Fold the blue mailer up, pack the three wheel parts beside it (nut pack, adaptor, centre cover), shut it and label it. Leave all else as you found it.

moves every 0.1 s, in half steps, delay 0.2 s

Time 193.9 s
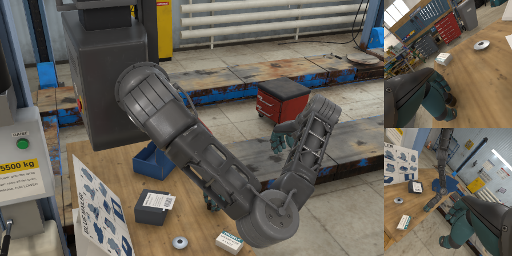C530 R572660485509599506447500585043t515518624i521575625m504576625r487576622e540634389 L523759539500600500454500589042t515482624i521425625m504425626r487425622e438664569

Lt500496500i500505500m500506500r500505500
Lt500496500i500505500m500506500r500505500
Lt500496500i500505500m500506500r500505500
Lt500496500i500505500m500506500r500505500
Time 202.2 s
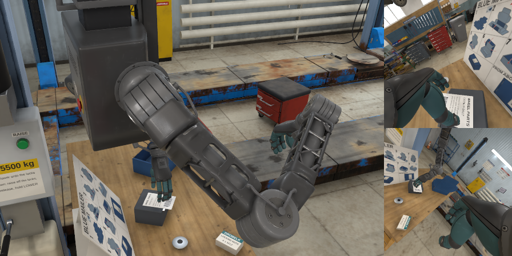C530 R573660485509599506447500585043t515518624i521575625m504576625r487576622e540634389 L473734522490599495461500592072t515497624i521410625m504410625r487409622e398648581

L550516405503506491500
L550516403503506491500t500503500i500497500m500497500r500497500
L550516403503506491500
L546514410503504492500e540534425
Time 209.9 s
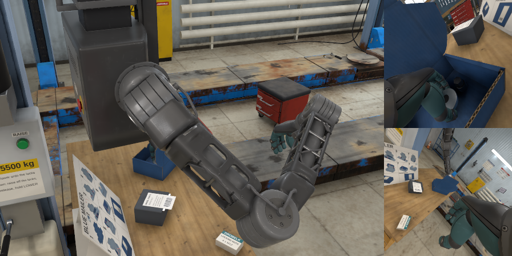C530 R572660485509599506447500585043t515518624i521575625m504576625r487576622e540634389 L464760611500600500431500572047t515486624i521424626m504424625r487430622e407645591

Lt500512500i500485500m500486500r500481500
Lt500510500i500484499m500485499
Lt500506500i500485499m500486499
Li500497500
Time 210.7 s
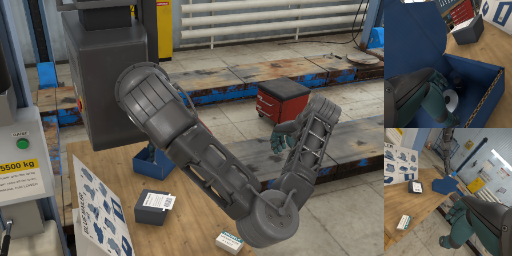C530 R572660485509599506447500585043t515518624i521575625m504576625r487576622e540634389 L464760611500600500431500572075t515497624i521408625m504406625r487410622e407645591

hold
hold
Lm500501500
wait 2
L499464502e475466521
L499424502
L495404507
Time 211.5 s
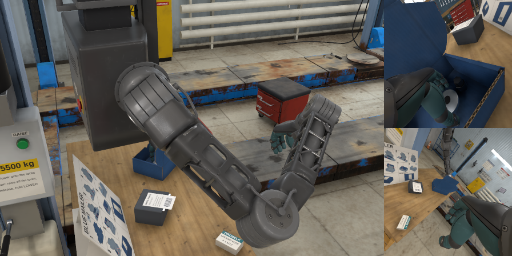C530 R573660485509599506447500585043t515518624i521575625m504576625r487576622e540634389 L464759611500600500431500572072t515497624i521410625m504410625r487410622e404643593

L493404502
L484418496502502507500
L473438488506504519500m500499500r500499500
L460462458510508531500e515406552
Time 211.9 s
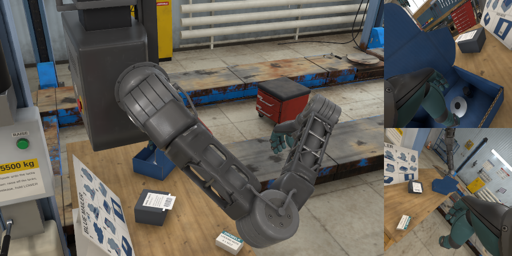C530 R572660485509599506447500585043t515518624i521575625m504576625r487576622e540634389 L463739611499600501431499572072t515497624i521410625m504410625r487410622e395624601

L450480426513510541500t500501500i500499500
L441486412518508543500
L439488412522504538500m500499500r500499500
L453492402521498523500
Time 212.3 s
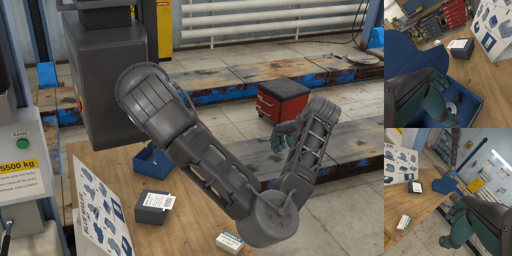C530 R572660485509599506447500585043t515518624i521575625m504576625r487576622e540634389 L452731600474596511439475575072t515497624i521410625m504409625r487409622e400606612

L472498390521494508500t500501500i500499500
L496502382519488501500
L522502380517480500500m500499500r500499500e445592435
L549502388513468498500
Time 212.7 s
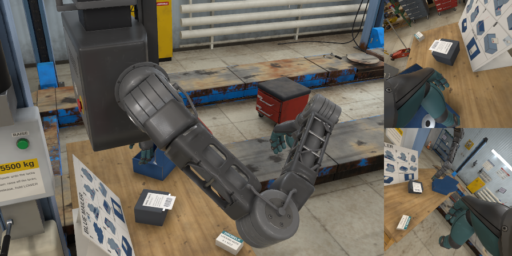C530 R572660485509599506447500585043t515518624i521575625m504576625r487576622e540634389 L443729578460588525443455568074t515498625i521409625m504409625r487408622e397610609

L571502398511458500500t500501500i500499500
L582502404508456501500
L583502407508456501500
L580504416508458501500
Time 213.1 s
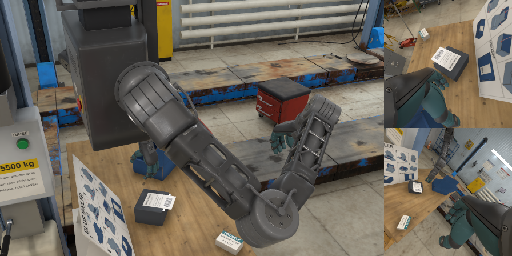C530 R572660485509599506447500585043t515518624i521575625m504576625r487576622e540634389 L455730555453586522428449546076t515498625i521408625m504408625r487408622e390636589

L583508426509462499500m500499500r500499500
L585512431510464497500
L584512433508464496500
L584512435508464495500
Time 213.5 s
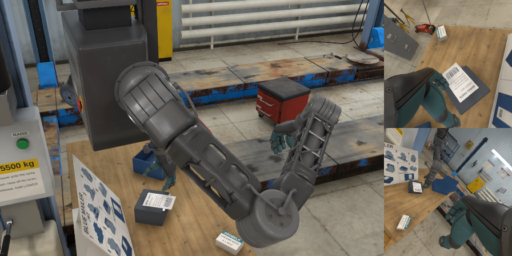C530 R572660485509599506447500585043t515518624i521575625m504576625r487576622e540634389 L473731537448585512418447518076t515499625i521408625m504408625r487407622e399656567

L585510435508462490500t500501500i500499500m500499500
L585510435509460486500
L585510437509460486500e566526443
L582510438509460480500e572520477
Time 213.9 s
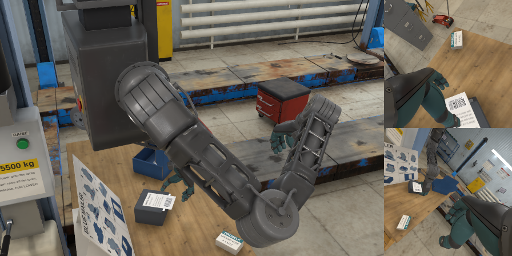C530 R573660485510599506447500585043t515518624i521575625m504576625r487576622e540634389 L491733522450587502414450490077t515499624i521407625m504407625r487407622e411666548

L581508442512458473500r500499500e570514489
L578508439513456471500e562510465
L578508439511458470500e556506440
L552506457506472479500e548502475
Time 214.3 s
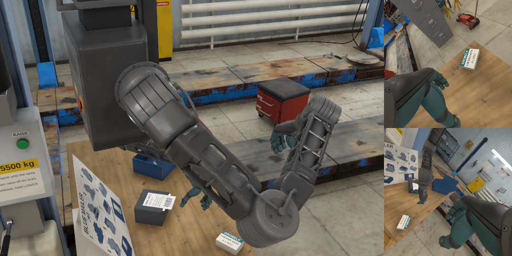C530 R572660485509599506447500585043t515518624i521575625m504576625r487576622e540634389 L510735509465594496415466459078t515500624i521407625m504406625r487406622e427669542

L518502485503488492500e544500531
Le544500561
Le545496563
L500500500498500499500e548490560
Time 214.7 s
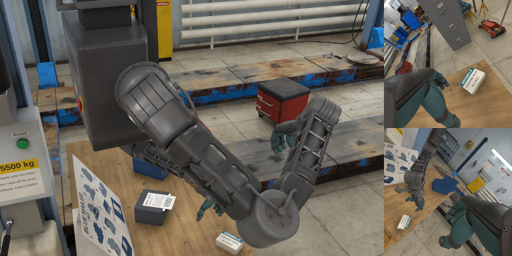C530 R572660485509599506447500585043t515518624i521575625m504576625r487576622e540634389 L519736502477597495420478444078t515500624i521407625m504406625r487406622e437670544

L501500503e551486557
Le555484552
Le557480547
Le559476543
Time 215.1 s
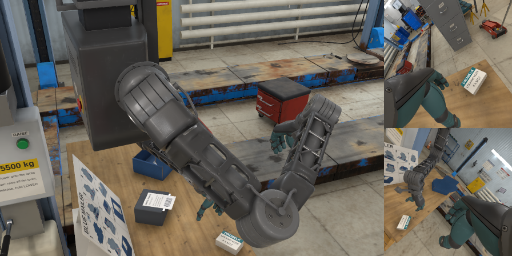C530 R572660485510599506447500585043t515518624i521575625m504576625r487576622e540634389 L519737502477597495420478444078t515500624i521407625m504406625r487406622e448667556

L502500501e561472537
Le560470533
L519502488502490494500t500501500i500499500m500499500e556480499
L550504461509472482500e546500438
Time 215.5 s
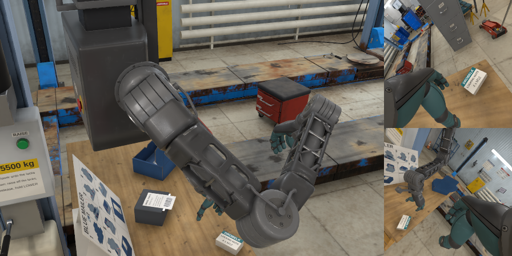C530 R572660485510599506447500585043t515518624i521575625m504576625r487576622e540634389 L519737501477597495420478444078t515500624i521407625m504406625r487406622e461661565

L574506438511460474500e540508391
L580508431511456470500e540500368
L563506451509466476500
L528502476
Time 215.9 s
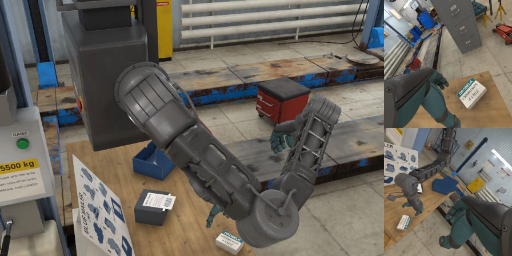C530 R572660485509599506447500585043t515518624i521575625m504576625r487576622e540634389 L531738493492600497433492426080t515501624i521406625m504406625r487406622e471661545

hold
L499500502
L501500498500500500500
hold
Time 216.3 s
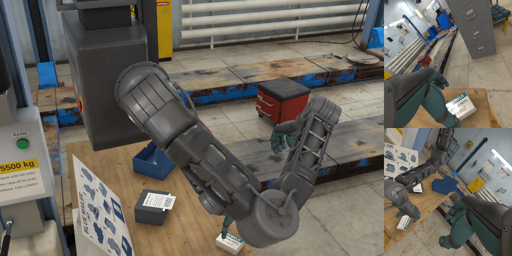C530 R572660485509599506447500585043t515518624i521575625m504576625r487576622e540634389 L538739488500600500441500419080t515501624i521406625m504406625r487406622e473660538

hold
L499500504
L498500510500498500500 B499497497
L495500519 B499494494
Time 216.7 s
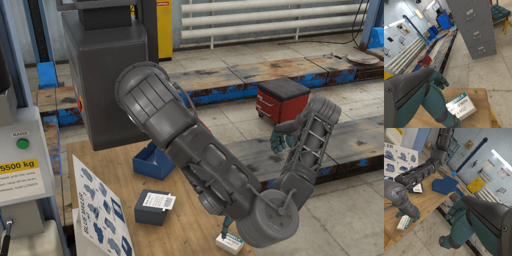C530 R572660485509599506447500585043t515518624i521575625m504576625r487576622e540634389 L538739488500600500441500419080t515501624i521406625m504406625r487406622e473660538

L491500524500496500500 B500490492
L491498535 B500488490
L490500539500496500500 B499487488
L488500538500494500500 B499487488
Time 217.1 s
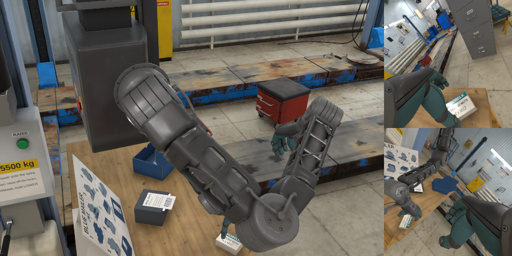C530 R574660480510599506448500585043t515518624i521575625m504576625r487576622e539634384 L538739489500600500441500419080t515501624i521406625m504406625r487406622e474661540

L489500536 B500487489
L492500533500496500500 B500488490
L492500529e497498525 B499491491
L493500519500498500500e500498517 B500494494
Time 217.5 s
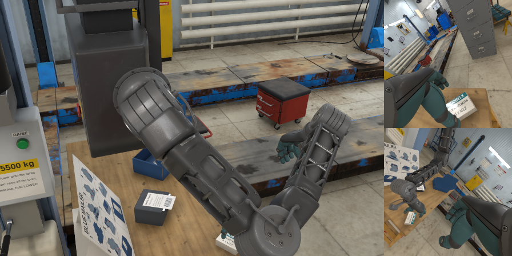C530 R576660470510599506451500587043t515518624i521575625m504576625r487576622e538634375 L538739488500600500441500419080t515501624i521406625m504406625r487406622e475662540

L498500512 B500497497
hold
hold
hold
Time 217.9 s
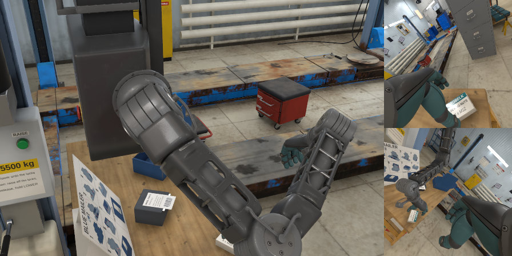C530 R576660466510599506453500588043t515518624i521575625m504576625r487576622e537634373 L538739488500600500441500419080t515501624i521406625m504406625r487406622e476662541

hold
hold
hold
L502504501
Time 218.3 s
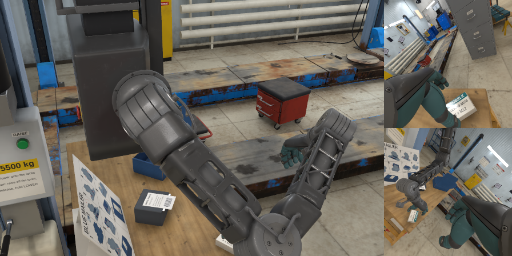C530 R576660466510599506453500588043t515518624i521575625m504576625r487576622e537634373 L538739488500600500441500419080t515501624i521406625m504406625r487406622e476662541

L506530502
L508558503
L506568502
L504564501
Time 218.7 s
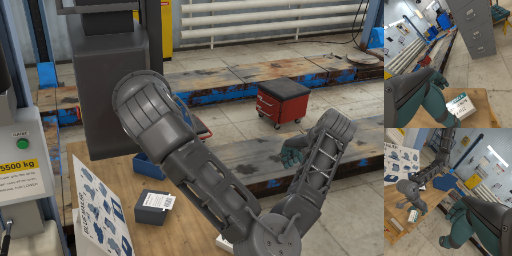C530 R576660466510599506453500588043t515518624i521575625m504576625r487576622e537634373 L538743489500600500441500419080t515501624i521406625m504406625r487406622e476662538

L502560501
L500552500
L500530500
hold
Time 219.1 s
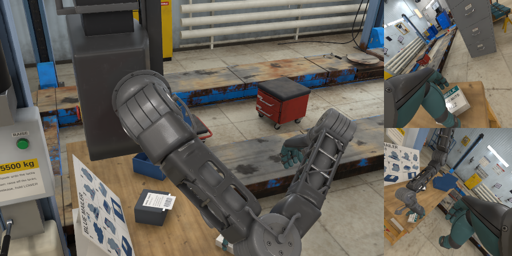C530 R576660466510599506453500588043t515518624i521575625m504576625r487576622e537634373 L539757489500600500441500419080t515501624i521406625m504406625r487406622e476662529

L500500500
Lt500495500i500505500m500505500r501505500
hold
Li500505500m500505500
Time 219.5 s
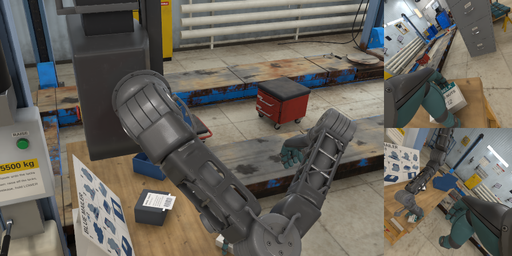C530 R576660466510599506453500588043t515518624i521575625m504576625r487576622e537634373 L539760489500600500441500419079t515500624i521407625m504406625r487407622e476662528

Lt500496500i500505500m500505500r500505500
Lt500496500i500505500m500505500
Lt500496500i500505500m500505500r500505500
Lt500496500i500505500m500505500r500505500
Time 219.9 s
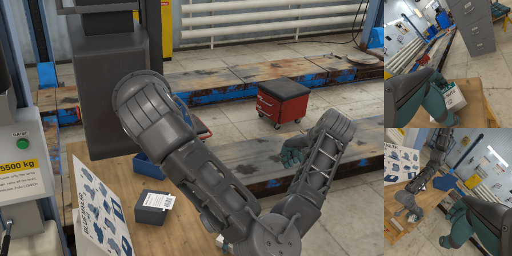C530 R576660466510599506453500588043t515518624i521575625m504576625r487576622e537634373 L539760488500600500441500419066t515494624i521414625m504413625r488413622e476662528

Lt500496500i500505500m500505500r500505500
Lt500496500i500505500m500505500r500505500
Lt500496500i500505500m500505500r500505500
Lt500496500i499500500m500505500r500505500
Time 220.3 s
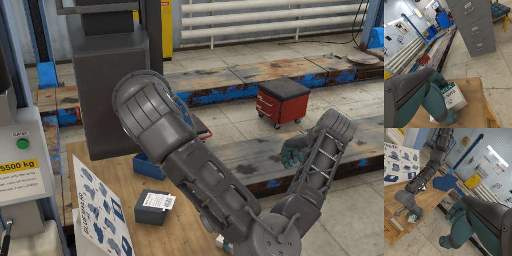C530 R576660466510599506453500588043t515518624i521575625m504576625r487576622e537634373 L539760489500600500441500419056t515490624i521419625m504419625r488419622e476662528

Lt500501500i500499500m500505500r500505500
Lt501493500i500504500m500501500r500501500
Lt501484498i500509499m500503499r500502499
Lt501475496i500513498m500504498r500503499
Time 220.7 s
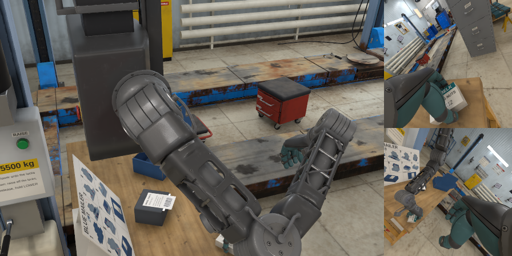C530 R576660466510599506453500588043t515518624i521575625m504576625r487576622e537634373 L539760489500600500441500419053t515490625i521420625m504422626r488423622e476662528

Lt501477496m500505498
L500494500t501477496i500513498m500508498r500503500
L500468500e504498525
L502438501e503498544
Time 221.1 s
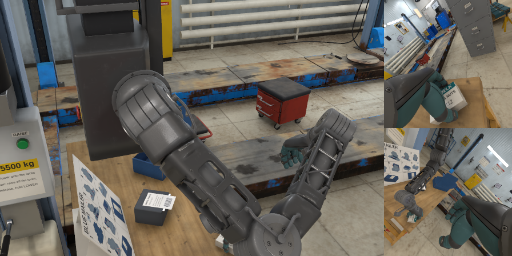C530 R576660466510599506453500588043t515518624i521575625m504576625r487576622e537634373 L539759488500600500441500419050t516487624i521422625m504422625r488422622e476663529

L504422501t500477496i499514498e502498548
L500422500e502498541
L500424500e503496533
L502428501e505494527
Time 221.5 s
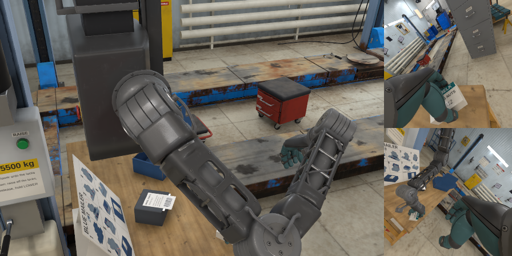C530 R576660466510599506453500588043t515518624i521575625m504576625r487576622e537634373 L539744488500600500441500419050t516487624i521422625m503422625r487422622e476662538

L501456498
L500486500
hold
hold
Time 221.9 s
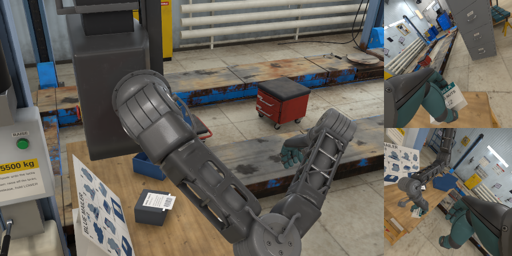C530 R576660466510599506453500588043t515518624i521575625m504576625r487576622e537634373 L539735489500600500441500419050t515487624i521422625m503422625r487423622e476661542

hold
L498500499
L492502497500504500500t499477496m501507499r500504499
L484506496500508500500e483508505
L475510497500512500500e472512507
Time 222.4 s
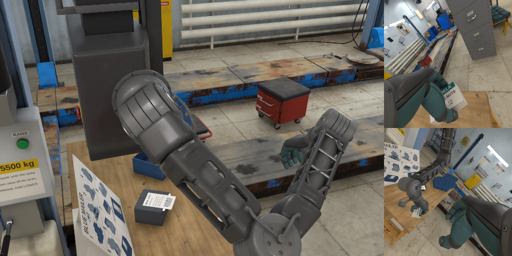C530 R576660466510599506453500588043t515518624i521575625m504576625r487576622e537634373 L539735488500600500440500420050t515487624i521422625m503422625r487423622e476661543

L467514498500518500500e464514512
L461514496500524500500e455514518
L457512495500530500500e446514521
L453510495500536500500e435512525
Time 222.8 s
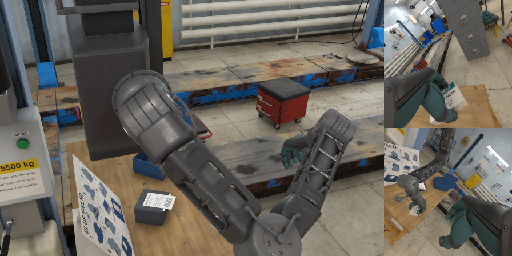C530 R576660466510599506453500588043t515518624i521575625m504576625r487576622e537634373 L532738488500600500430500429050t515487624i521423625m504422625r487423622e468664545

L453506500500540500500e428510529
L455504501500542500500e421508529
L458500504500544500500e418504527
L460496505500546500500e414498526
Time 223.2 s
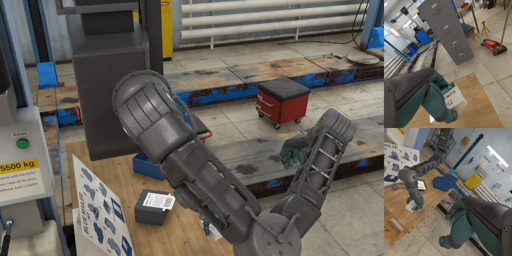C530 R576660466510599506453500588043t515518624i521575625m504576625r487576622e537634373 L522740487500600500412500452050t515487624i521423625m504422625r487423622e453666551

L465492508498546499500e413494522
L470492512498546499500e417490517
L476492514500544500500e424488510
L479490516500542500500e430488504
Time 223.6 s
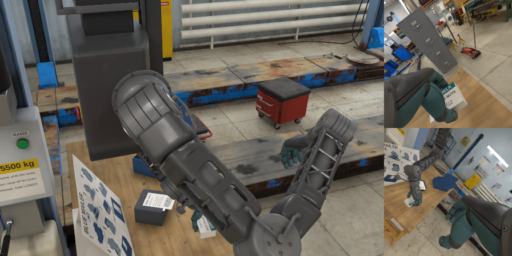C530 R576660466510599506453500588043t515518624i521575625m504576625r487576622e537634373 L514738489500600499401500485050t515487624i521423625m504422625r487423622e434665556

L483490517500538500500e437486503
L484490520500536500500e448486502
L488490521500536500500e456486503
L490488522500534500500e463488501
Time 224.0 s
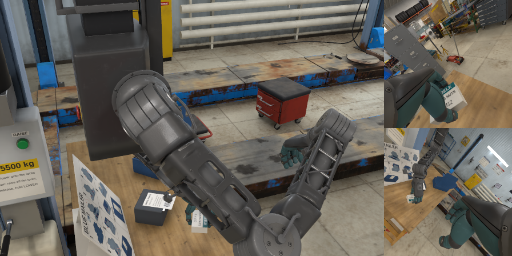C530 R576660466510599506453500588043t515518624i521575625m504576625r487576622e537634373 L510737493500600499401500515050t515487624i521423625m504422625r487423622e421662556

L490488522500532500500e471488504
L492490523500532500500e478490507
L493490525500530500500e482490508
L494488528500530500500e486490510
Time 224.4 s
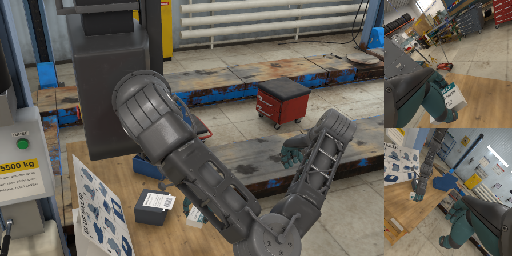C530 R576660466510599506453500588043t515518624i521575625m504576625r487576622e537634373 L508734498500600499408500539050t515487624i521423625m504422625r487423622e414660557

L496488528500530500500t498477496i500513498r501503500e490492511
L495488530500528500500e492492510
L497486531502528501500e495494509
L499486532502528501500e497496508
